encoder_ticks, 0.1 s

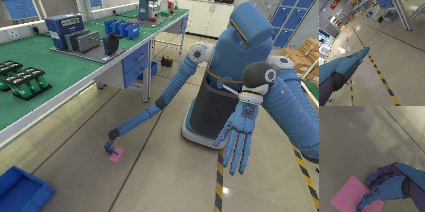R joints 37 21 23 68 2 -72 62, 653 -701 24, 4 34 -94, 8 -94 -34, 46, tips 15 11 144, 23 71 142, 6 72 142, -10 73 137. L joints 103 16 -51 108 42 -116 62, 777 -35 768, 0 0 -100, -100 0 0, 31, tips 63 -120 84, 27 -161 111, 4 -172 117, -18 -162 112. Torso joints 21. Camera 1154 -184 1181, -72 -21 -67, -35 93 8
2468,2285,2311,2823,2076,1226,2749,46,15,11,144,23,71,142,6,72,142,-10,73,137,3223,2230,1465,3278,2530,730,2758,31,63,-120,84,27,-161,111,4,-172,117,-18,-162,112,21

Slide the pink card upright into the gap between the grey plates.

2462,2276,2309,2836,2070,1222,2755,46,15,11,144,23,72,142,6,72,142,-10,73,138,3223,2230,1465,3278,2530,731,2758,31,62,-120,84,27,-161,111,4,-172,117,-18,-162,113,21
